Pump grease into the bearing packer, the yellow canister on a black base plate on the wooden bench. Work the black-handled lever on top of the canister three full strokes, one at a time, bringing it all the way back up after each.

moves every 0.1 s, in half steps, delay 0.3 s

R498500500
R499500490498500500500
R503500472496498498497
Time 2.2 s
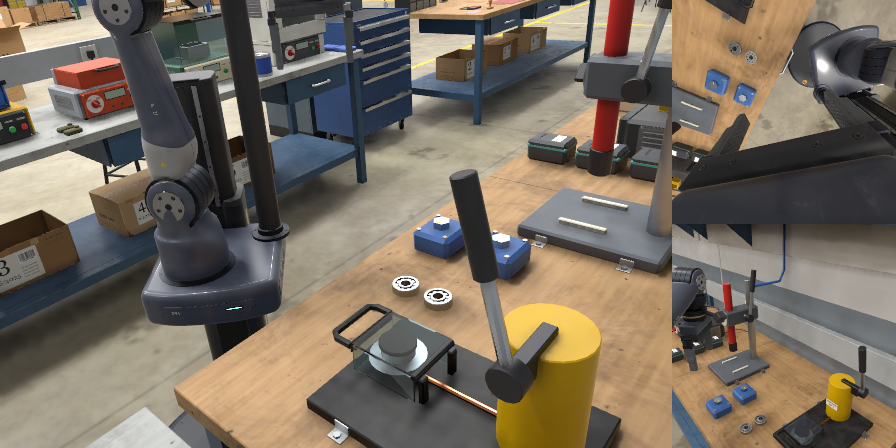C527 R487548497500600500400500497110e409517511

R510498447494496497500
R515500421491494495495
R519502404487492494500
R520502398485492494500
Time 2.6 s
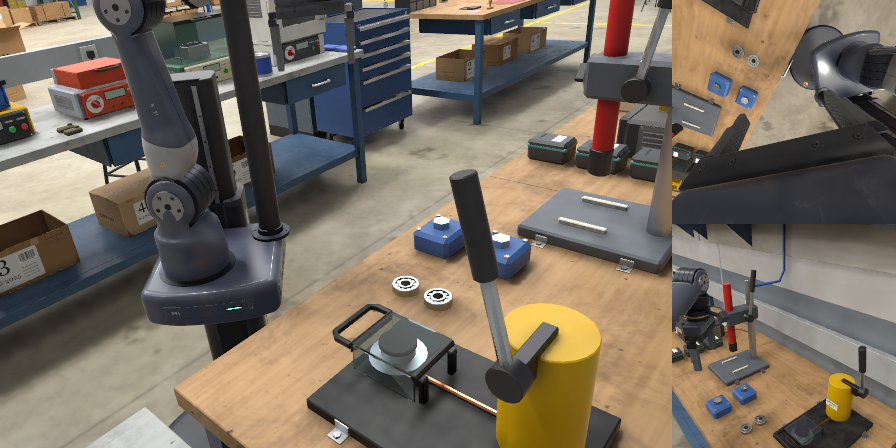C527 R488548493501600498400501496107e409517511

R522502396483490494500
R522502394483490494495
R522502394483490492500
R522502392481490492497
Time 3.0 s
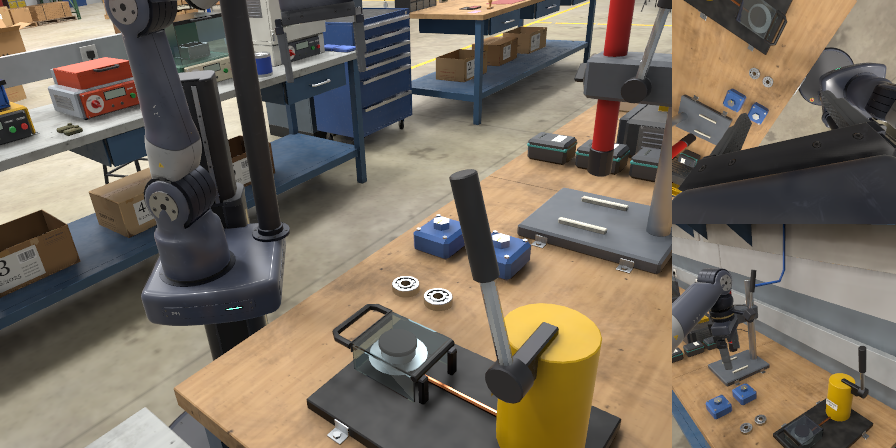C527 R492549472505599489401504490104e415517509

R524504394479490492500
R524504396479490492497
R524504394479488492500
R526504394479488492496
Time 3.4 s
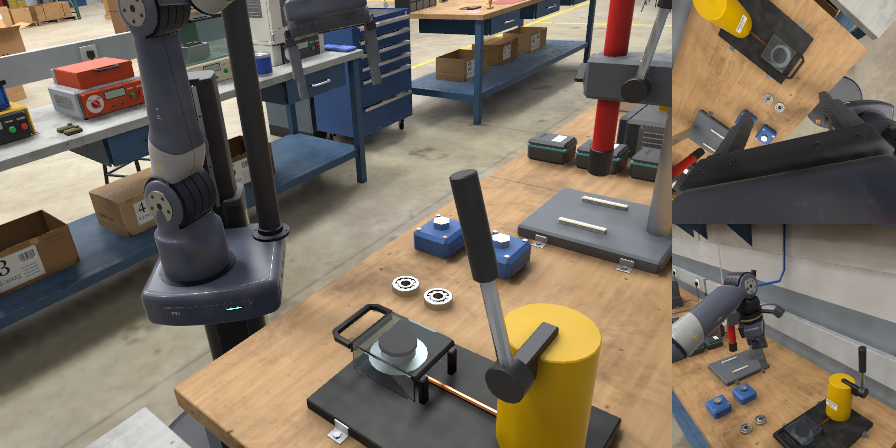C527 R498549449511597477402507482096e421518505

R528506394477488491500
R530508397477488489496
R529508399475486489500
R530508395473486489496
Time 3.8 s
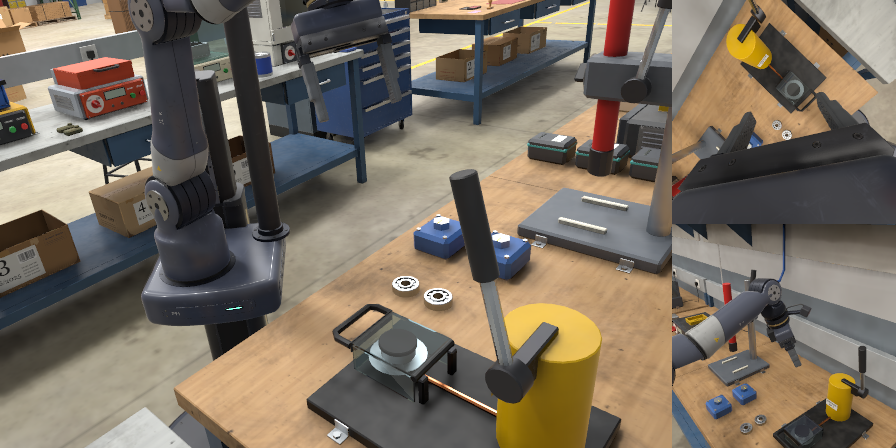C527 R504551426519591464404509472089e428520498

R531510399471484489500
R535514401471484487495
R534514411469484486500
R533516419469482486496
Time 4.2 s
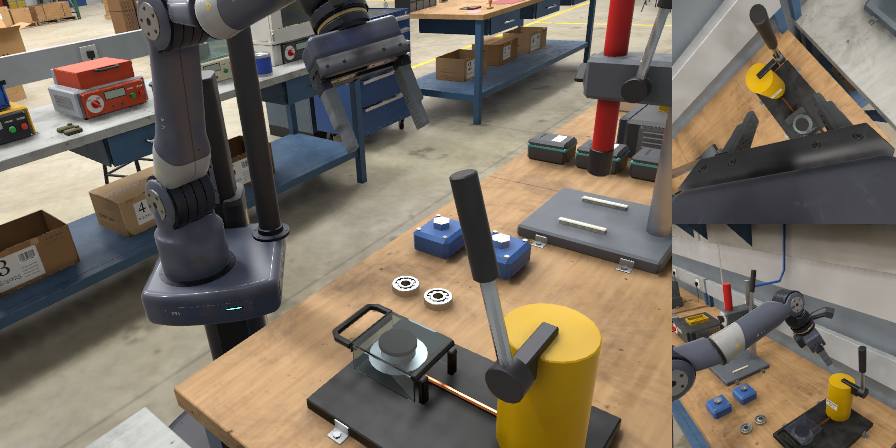C527 R511553403530581450409510460081e433522490

R530516433471484489500
R526516445475486489500
R523516458483490492500
R517514472
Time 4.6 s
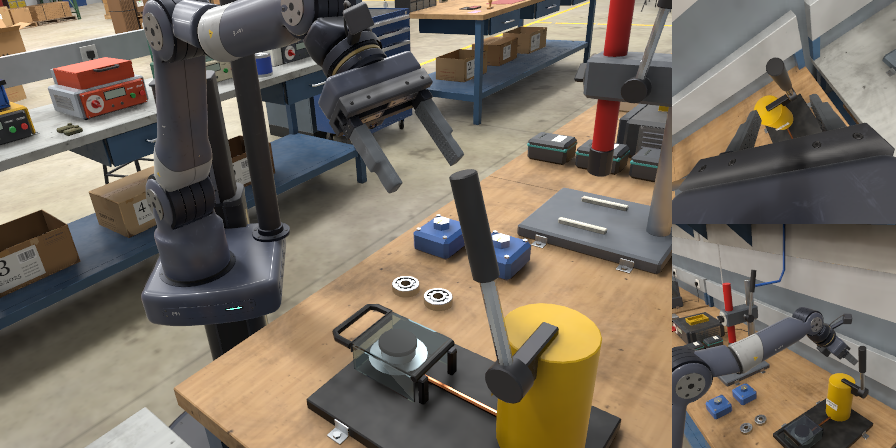C527 R519557384544566439416507447072e437525483

R512510485
R502504496498500498497
R498498502
hold
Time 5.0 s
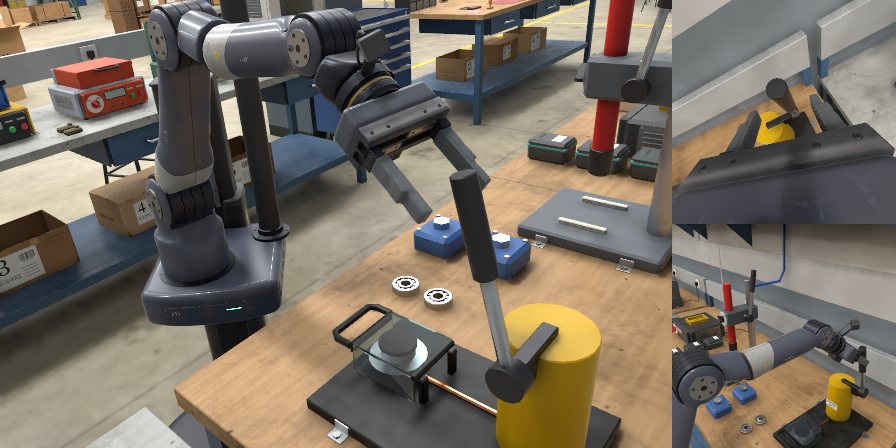C527 R524560375550558436419505442072e439528477

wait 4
R496496504
hold
hold
hold
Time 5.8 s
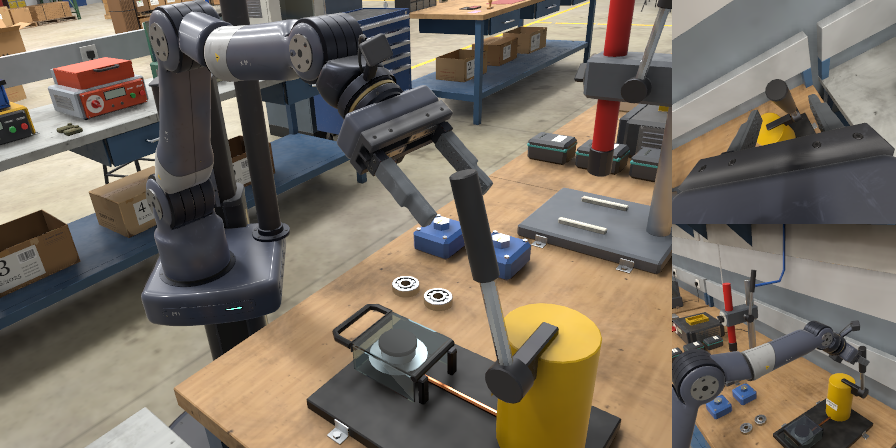C527 R524561375550558436419506442069e440529477

R505506491500500500490
R515514477500500500479
R520520468
R522522466500500500468
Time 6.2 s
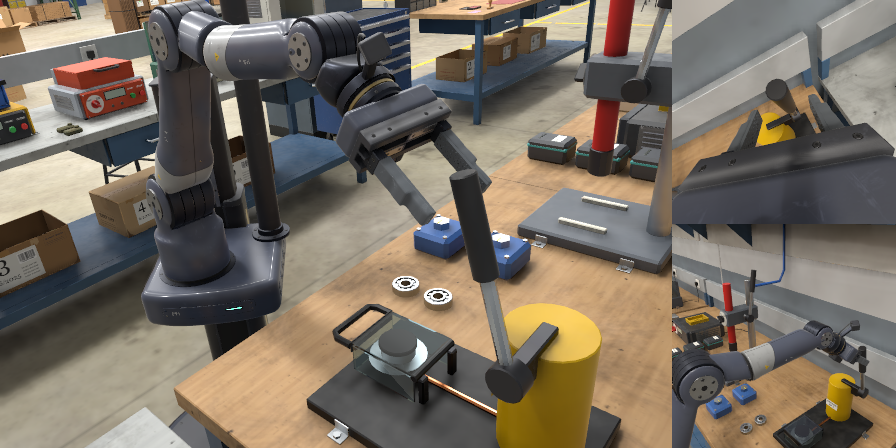C527 R524560375550558436419506442069e440528477

R517518472
R510510481
R503502492
hold
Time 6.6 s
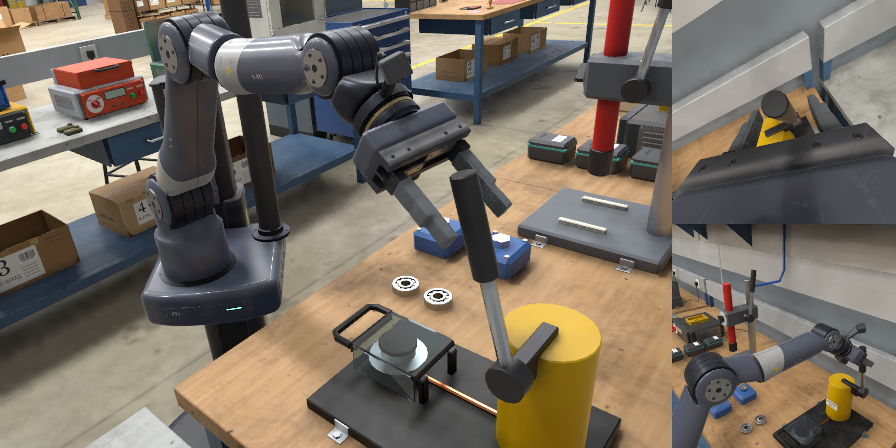C527 R528565369550558436419505442062e445533471

hold
R498498504500500500463
hold
hold
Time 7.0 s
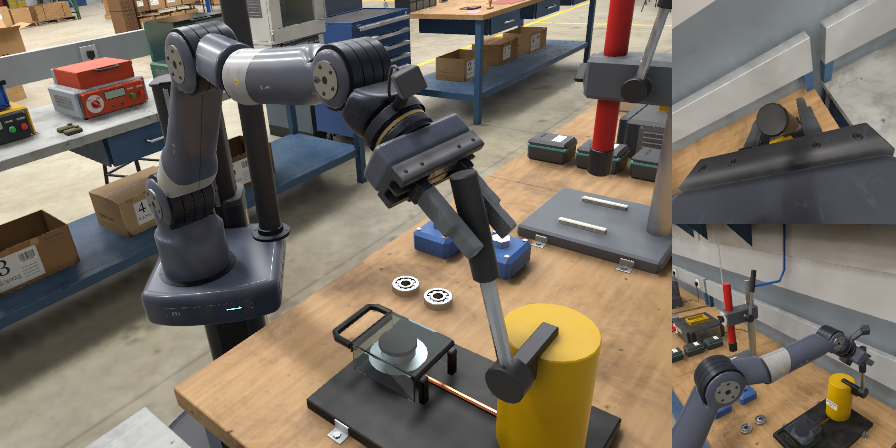C527 R530566366550558436419505442037e447536468

hold
hold
hold
hold
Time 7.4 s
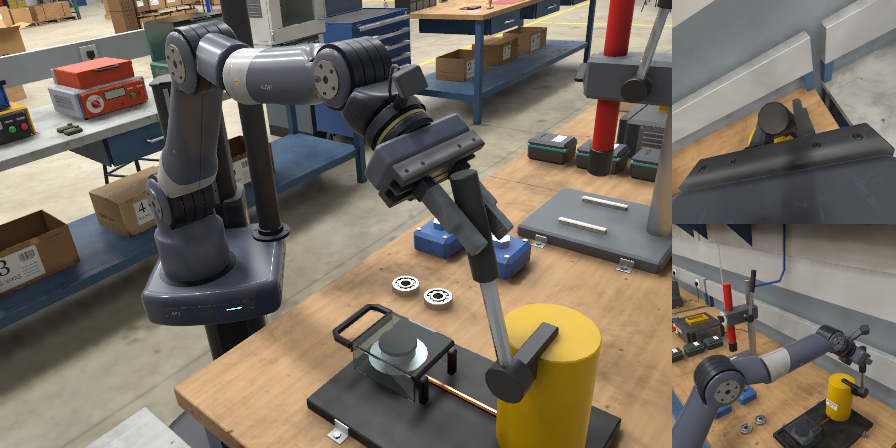C527 R530566366550558436419505442027e447536468

hold
R491498507495500493500
R482500514489500489500
R471504523484500482500
R464510530481500476500
R460516536479500473500
R460520536479502473500
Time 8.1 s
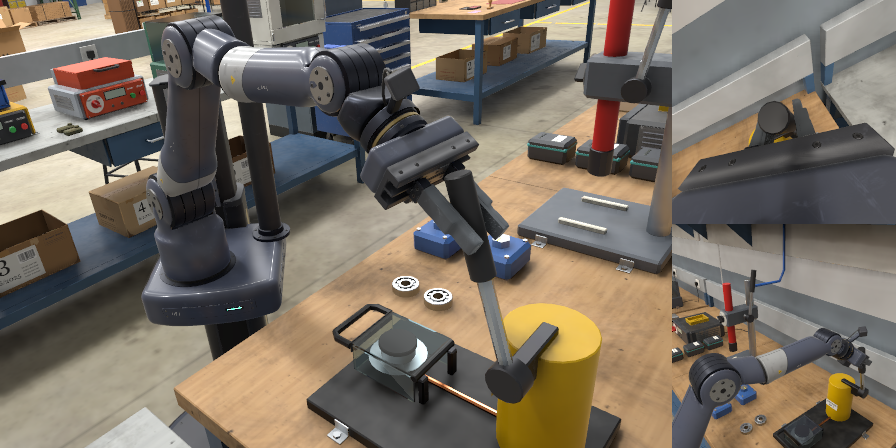C527 R529567367552553433419506442027e444533471

R460524534479502473500
R462526532479500473500
R462530530481500476500
R467532528481500476500
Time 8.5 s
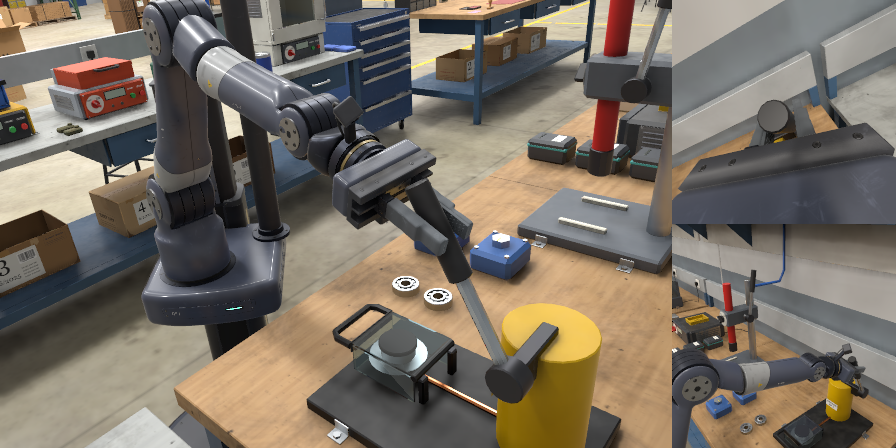C527 R522570374560529426421510440027e436526480

R467536526481500476500
R469538525479500473500
R471540521481500476500
R476536517484500478500
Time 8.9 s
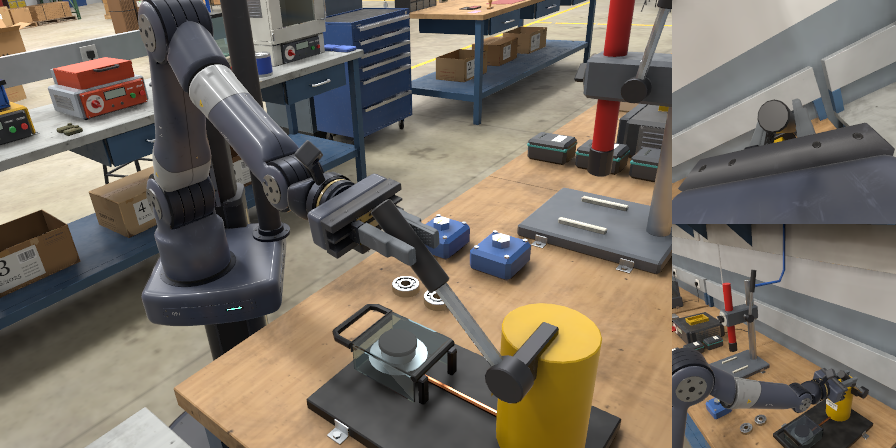C527 R515576380563503423423514437027e435526480

R481528512488500485500
R485520508493500489500
R489512505
hold
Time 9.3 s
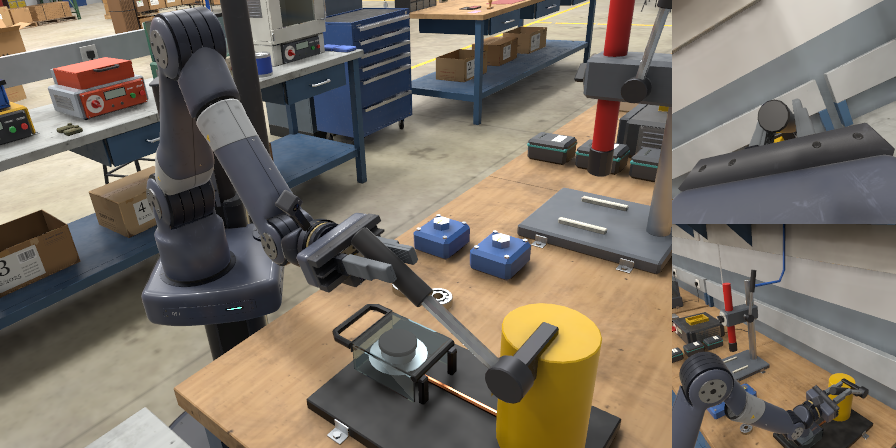C527 R510584385562477425426517435027e441532472

hold
R496500500508500503500
R501492494513500510500
R508478487518500516500
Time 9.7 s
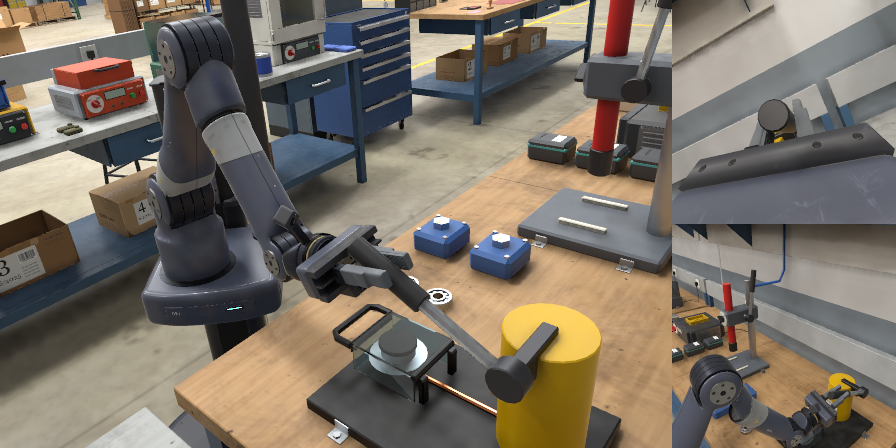C527 R510585386560471425427517434027e443534469

R514470481524500523500
R519466478527500525500
R521468476527500525500
R523470474525500525500
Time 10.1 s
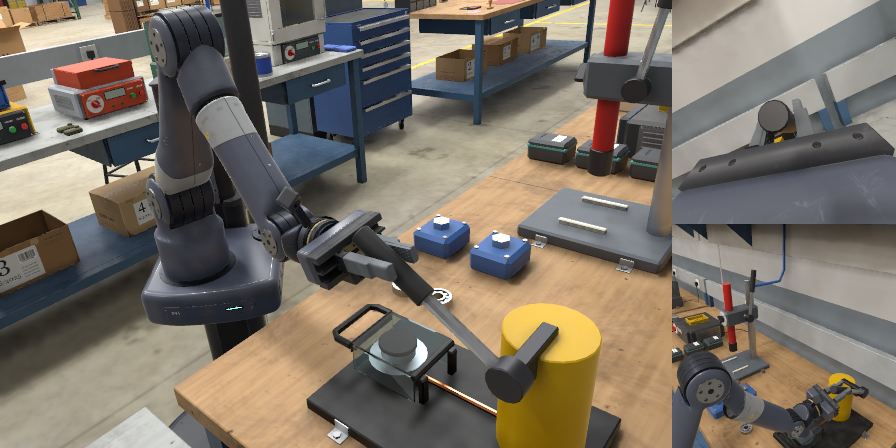C527 R512581384562485423425516436027e440530473

R523472474525498525500
R525474471525500525500
R528476469525500525500
R530480469524500523500
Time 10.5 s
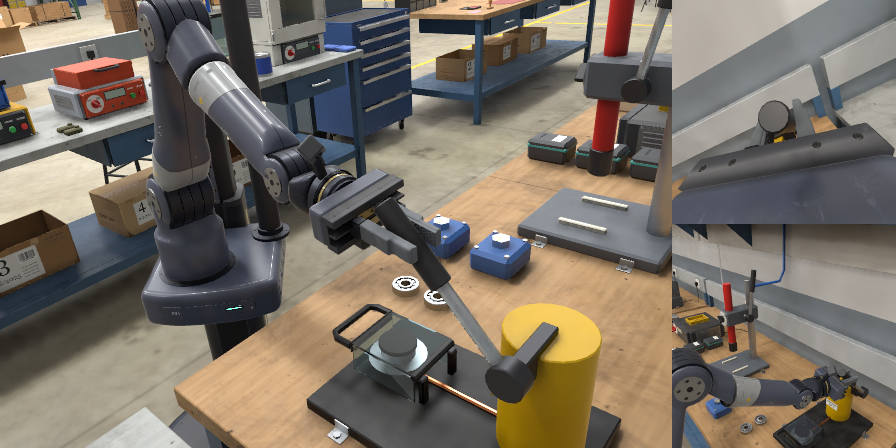C527 R517573378562513423422513439027e435525481

R530482469524498523500
R530486469522498521500
R527490471520498518500
R521494478515498514500
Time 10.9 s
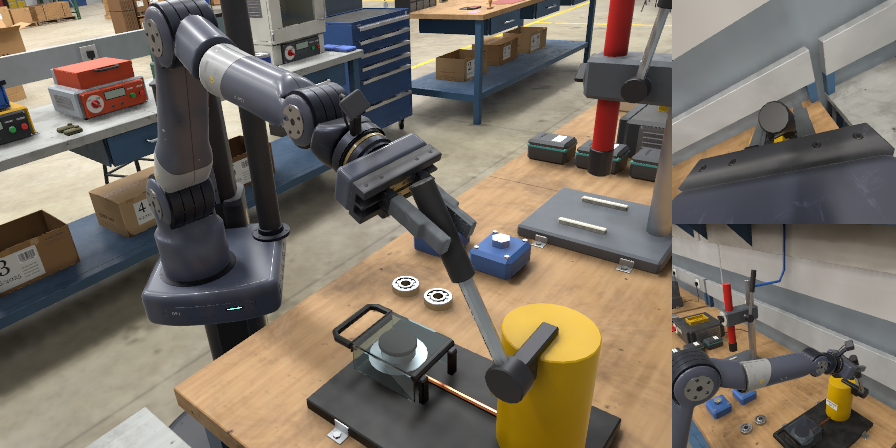C527 R525568372556541428419509441027e438527478

R511496487507498507500
R498500498498498498500
R487502509491500489500
R473506521484500480500
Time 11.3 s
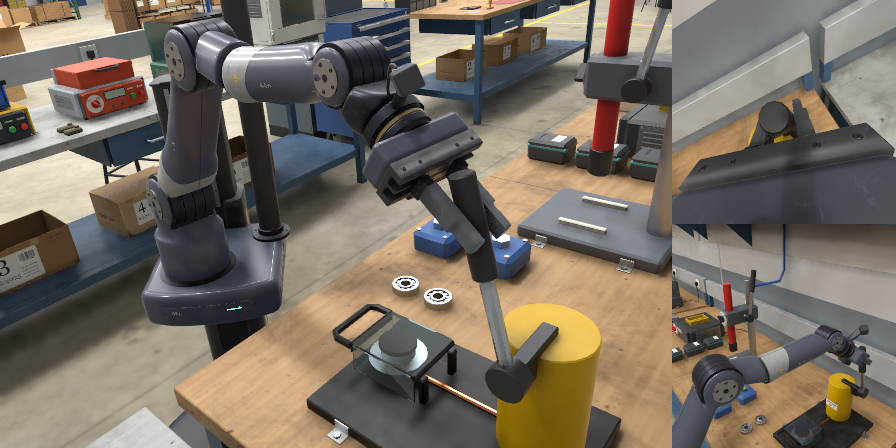C527 R530566366549559436418505442027e446535469

R464512530479500475500
R460518534477500473500
R460522534479500473500
R460526534479500473500
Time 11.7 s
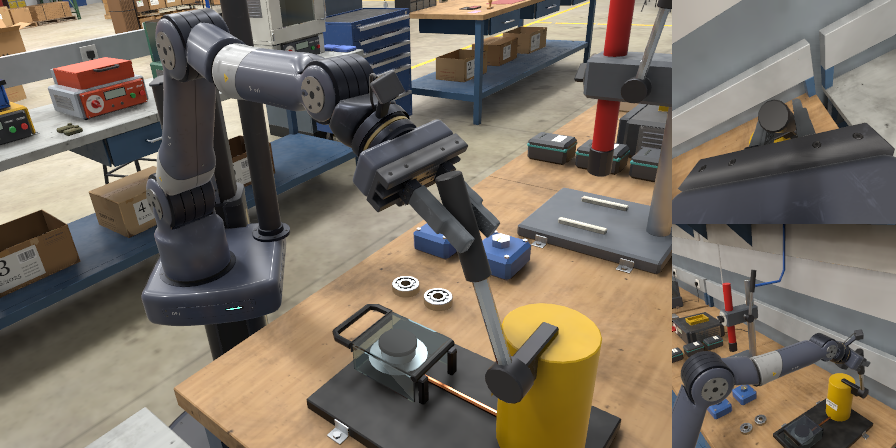C527 R527567369554547430419507441027e443531473

R462530532479500473500
R462534530479500473500
R465536528481500476500
R467540526479500473500
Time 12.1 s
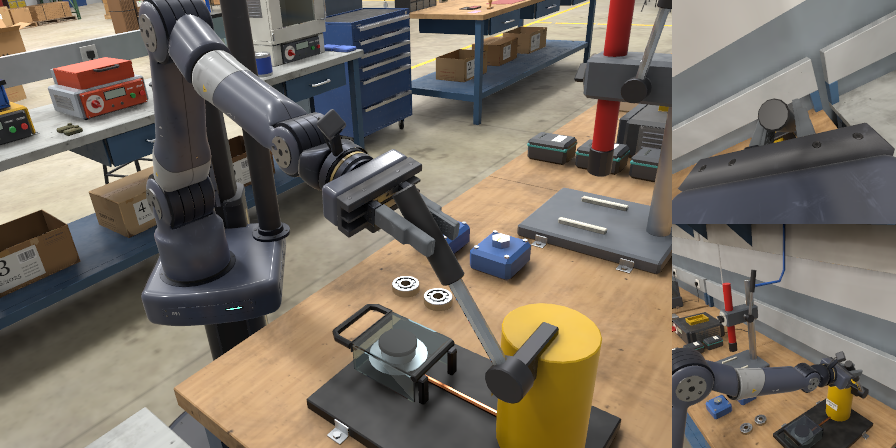C527 R520571376562520424421511439027e435526481

R469542523479500473500
R474540519481500476500
R478538516482500478500
R483532512488500483500
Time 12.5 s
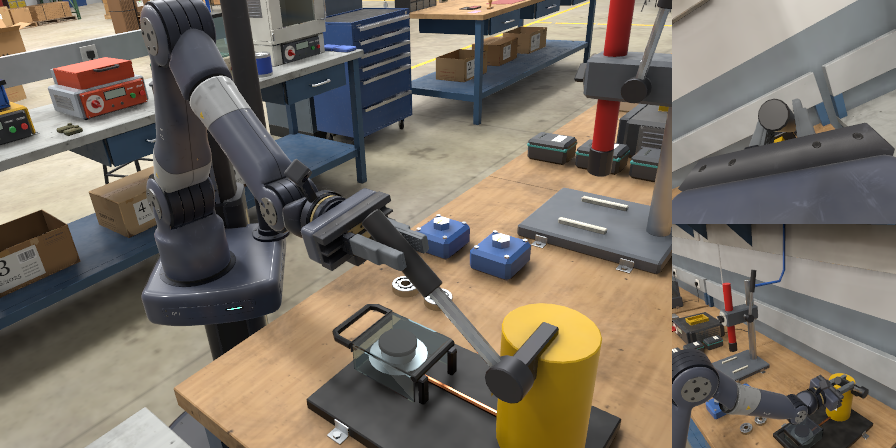C527 R513579383563492423424515436027e436527479

R487522507493500489500
hold
R494510501
hold
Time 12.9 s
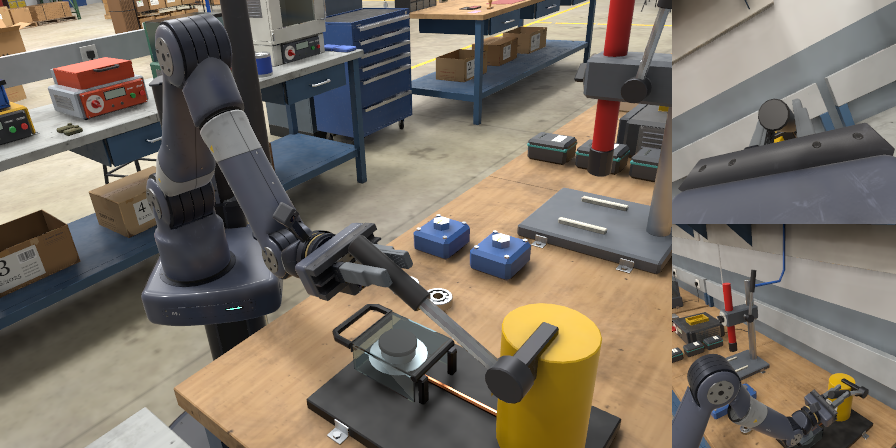C527 R509585386561472426427517434027e443533470

hold
R498502498508500503500
R503492492513500510500
R510478485520500516500
R514472479524500523500
R519468476527500525500
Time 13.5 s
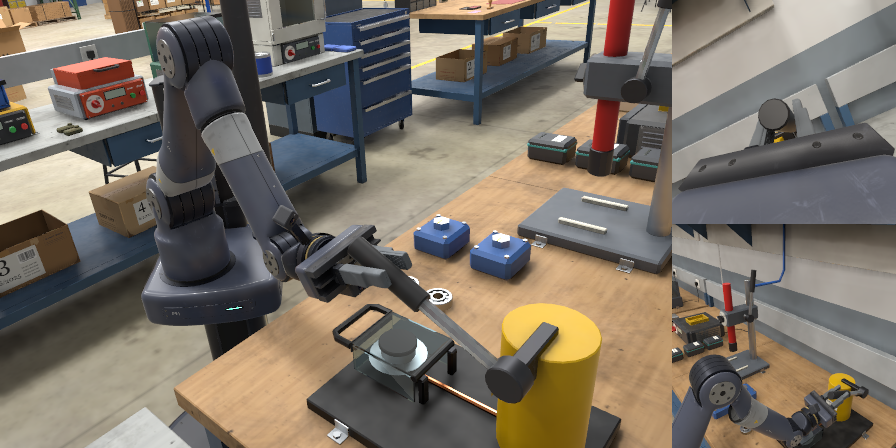C527 R509585386560472425427517434027e443534469

R523470474527500525500
R523472472527500525500
R525474473525498525500
R528476469525500525500
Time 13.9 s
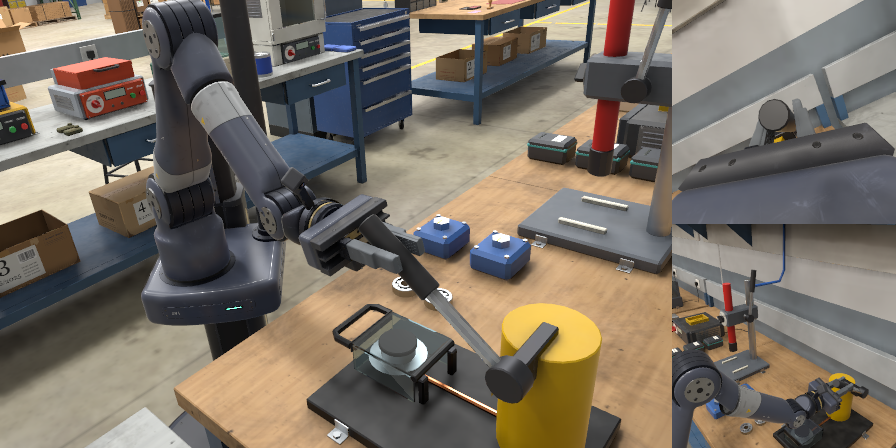C527 R513578382563495423424515437027e437527478

R528478469525500525500
R532482467526500523500
R532484467524500523500
R532488467522498523500
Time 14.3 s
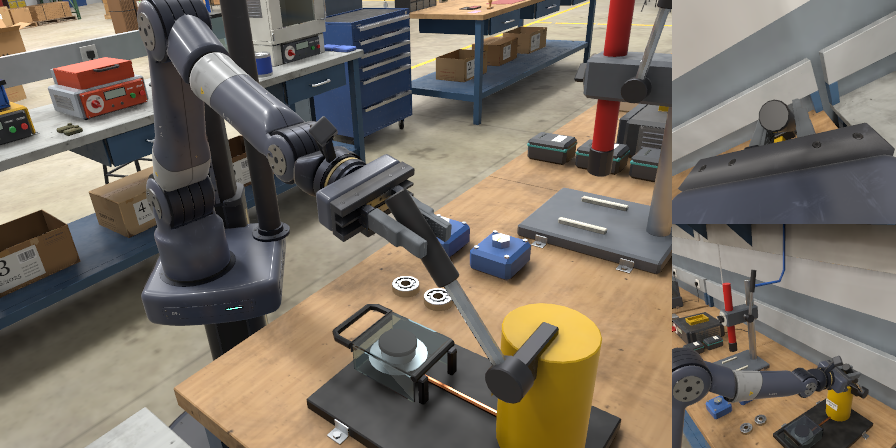C527 R520571376561524424421511440027e435525481

R529492471520498520500
R521496478515498514500
R512498485507498507500
R498502498498500498500
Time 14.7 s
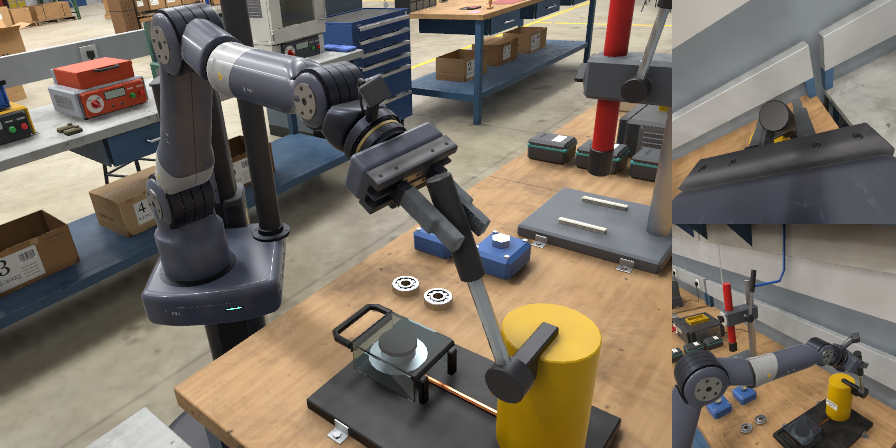C527 R527567369553549431419507442027e442531474

R489504507491500489500
R476510519484500482500
R464514530479498475500
R460520534477498473500
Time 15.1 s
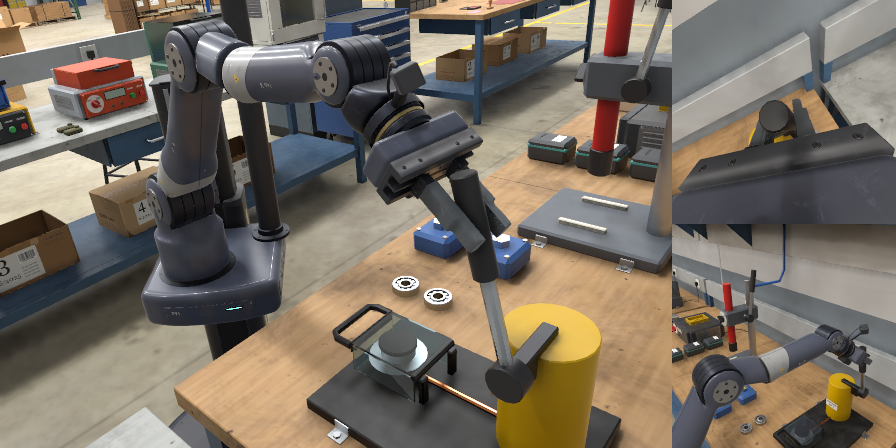C527 R530566367550557435419505442027e446535469

R458524534479500473500
R460530534479502473500
R462534532479500473500
R462536530479500473500
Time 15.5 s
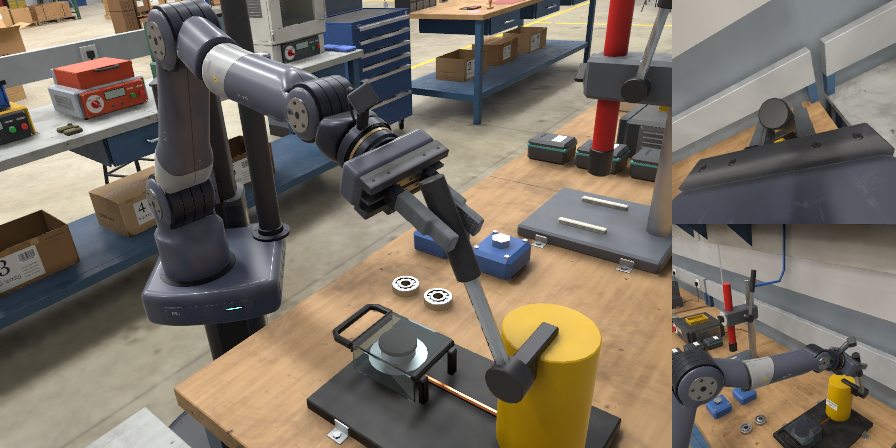C527 R524568372558536427420508440027e438527478

R465540526479500473500
R469542525481500474500
R471544521481500474500
R474544519481500476500
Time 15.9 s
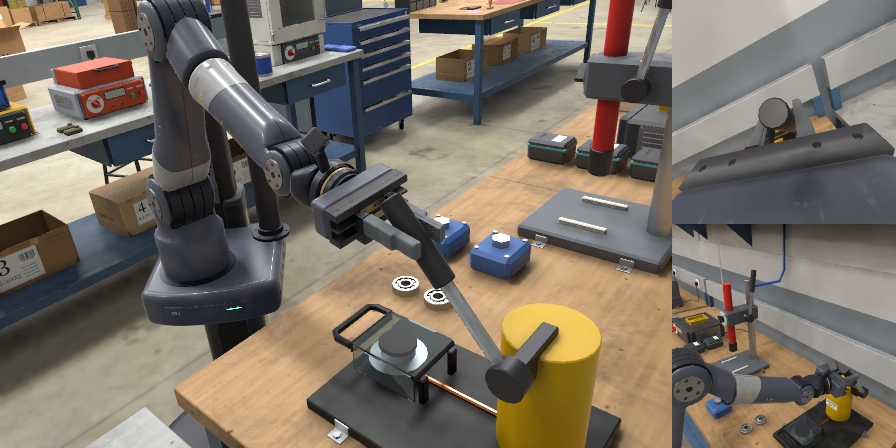C527 R517574379563508423423513438027e435525481

R478542516482500478500
R483534510488500483500
R489524505495500489500
R494514499500500496500
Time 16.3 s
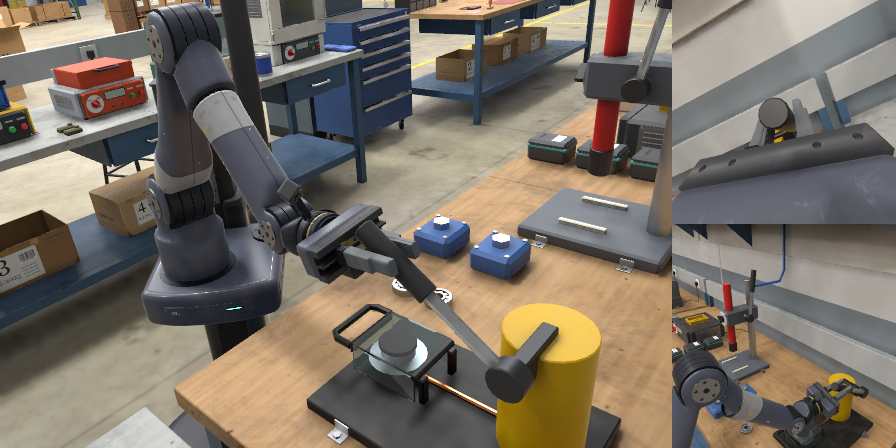C527 R511582385562481424426516435027e440530474

R494512499
hold
hold
R498504496508500503500
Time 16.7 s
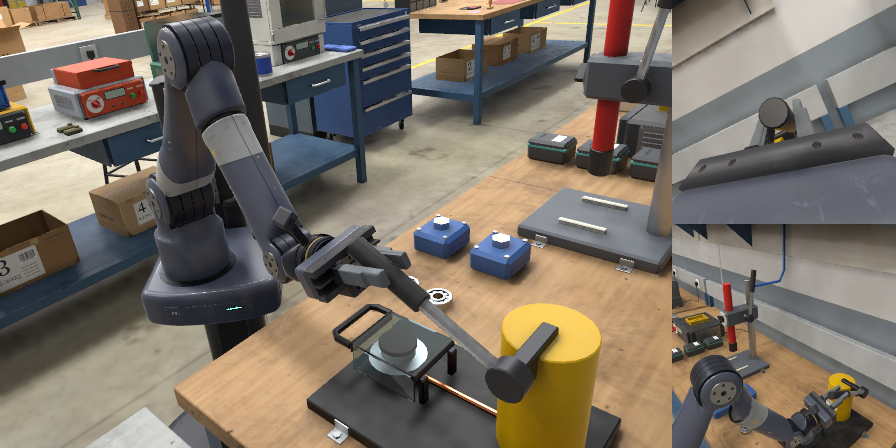C527 R509585387560470426427517434027e444534469

R503494490513500510500
R512480483520500516500
R517472478524500523500
R521470474527498525500
R523472474527500525500
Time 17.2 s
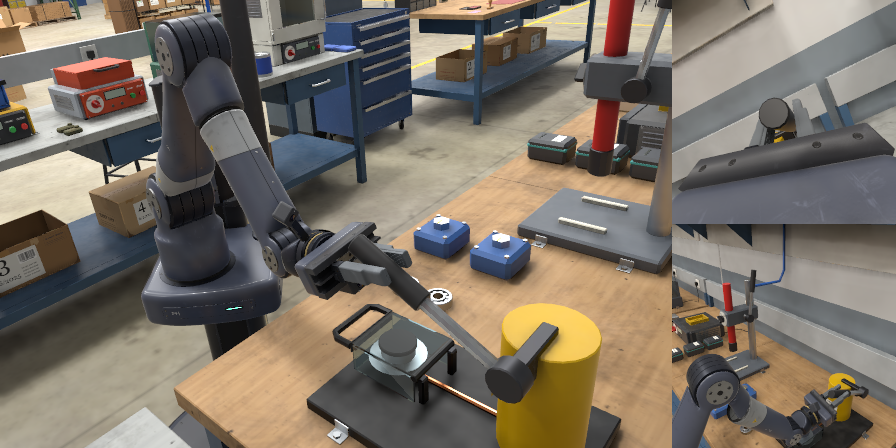C527 R510584386561475425426517435027e442532471

R523474472527500525500
R525476471525500525500
R527480471526498523500
R528482467526500523500
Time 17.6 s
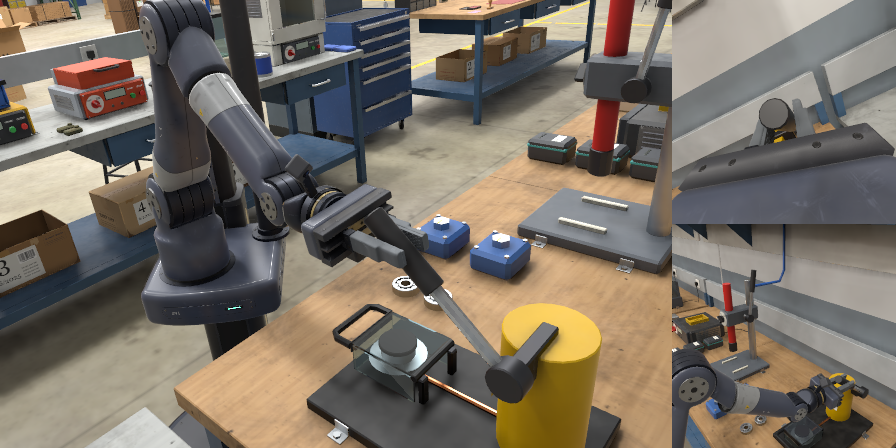C527 R514576381563501422423514438027e435526480

R530484467524500523500
R532486467524498523500
R532490467524498523500
R530494469522498521500
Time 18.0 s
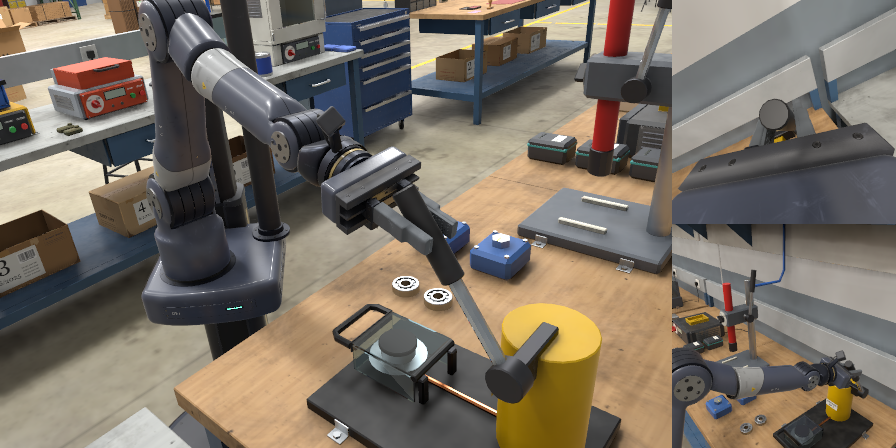C527 R521570375560528425420510440027e435526481

R523498476516498516500
R514500483509498509500
R505502491504500502500
hold
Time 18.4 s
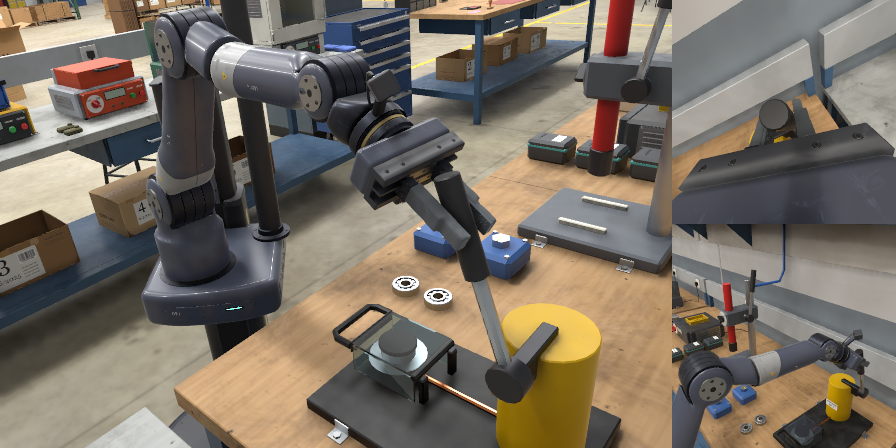C527 R528566368552552432419506442027e443532472

hold
R501504494500500500515
hold
R500502498
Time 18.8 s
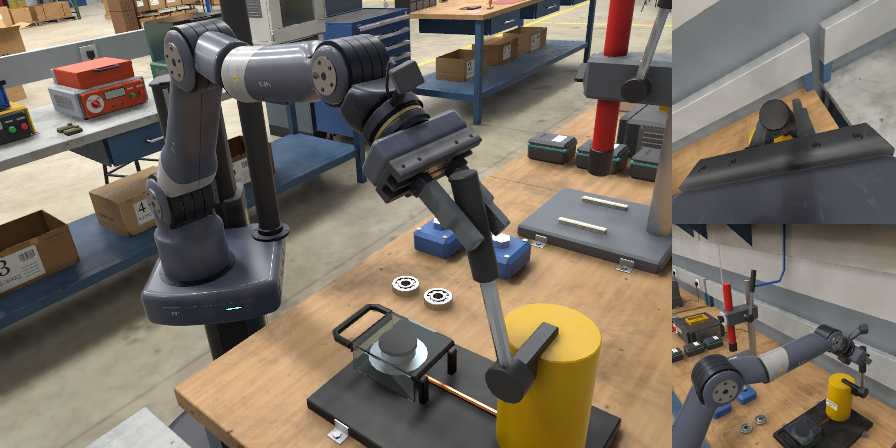C527 R530566367550558435419505442027e446535469

R498496504500500498500
R495496506500500498515
R489490511
R482480520500500500521
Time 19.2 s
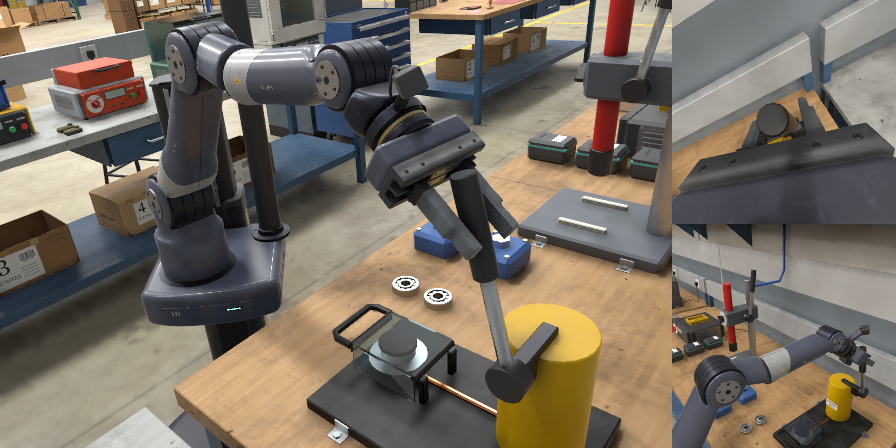C527 R530567366549558435419505442042e447536468

R472464537
R460454552500500500521
R453446561
R451444563500500500522
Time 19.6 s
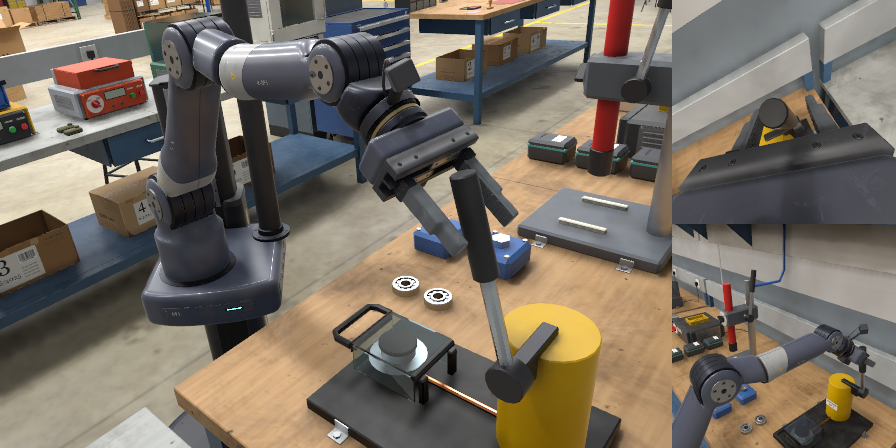C527 R528564368550558435419505442066e445534471

R453446559
R455450557502500500515
R465462544
R477474530
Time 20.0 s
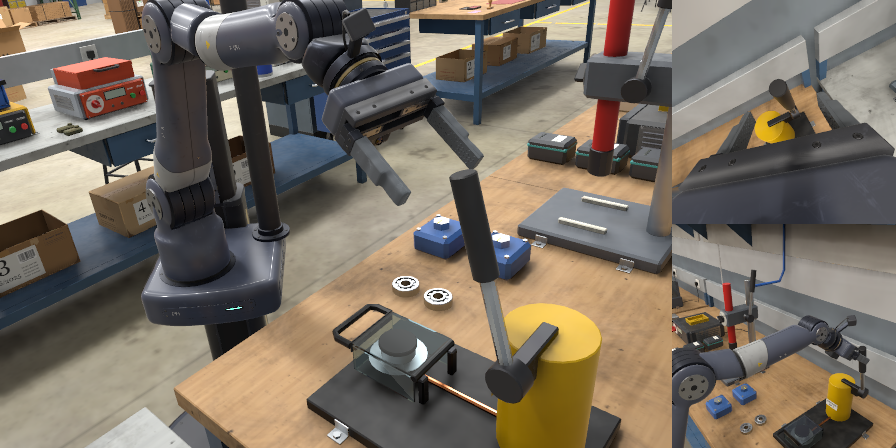C527 R519554380550557435419505442095e435525482

R488486515
R493494505
hold
hold
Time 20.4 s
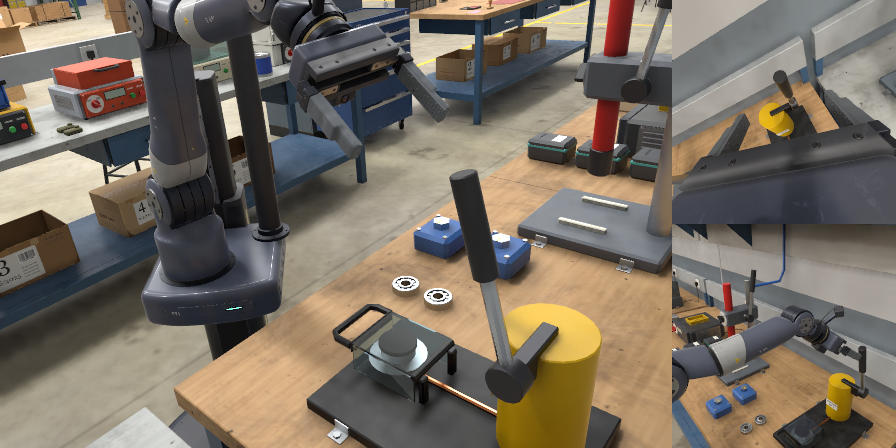C527 R512545390550558435419506442110e428521491

hold
hold
hold
hold
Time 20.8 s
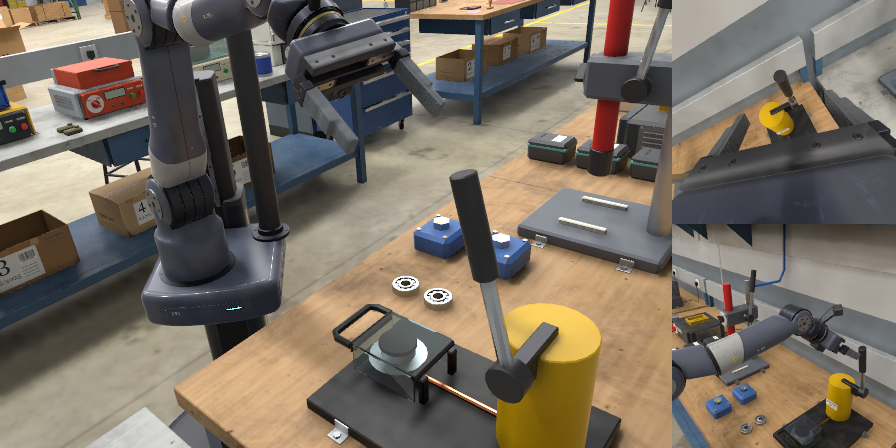C527 R511545390550558435419506442110e427521492

hold
hold
hold
hold
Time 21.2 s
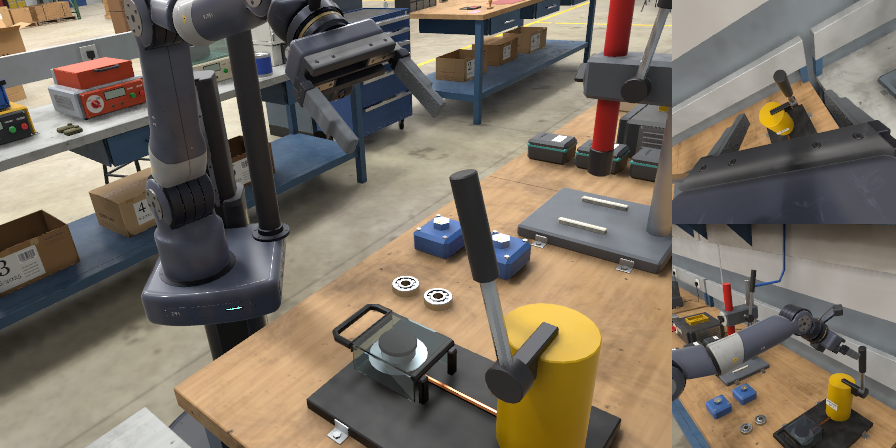C527 R511545390550558435419506442110e427521492

hold
hold
hold
hold
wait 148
done
